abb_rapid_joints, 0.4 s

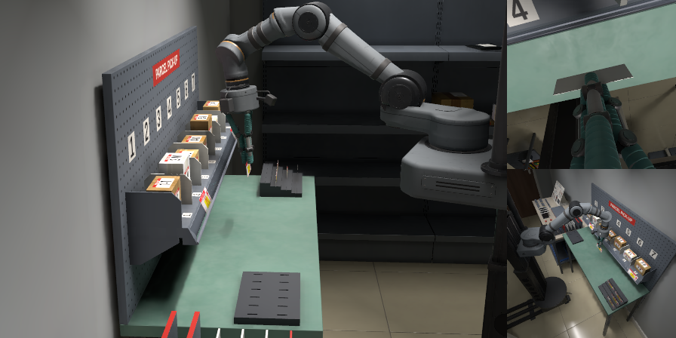R joints 19 -24 47 73 -23 81 -69, 619 -11 198, -14 -1 -99, 77 -63 -11, 4. Torso joints 827. Camera -175 1602 706, 42 -86 -29, -90 -43 -1
MoveAbsJ [18.8,-24.0,46.9,72.7,-22.7,81.2,-68.8], vmax, fine, tool0;
g_MoveTo 3.8;
Set_torso [827.3];

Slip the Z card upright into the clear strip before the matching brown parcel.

MoveAbsJ [10.6,-28.8,41.0,73.1,-22.9,82.9,-57.1], vmax, fine, tool0;
g_MoveTo 0.0;
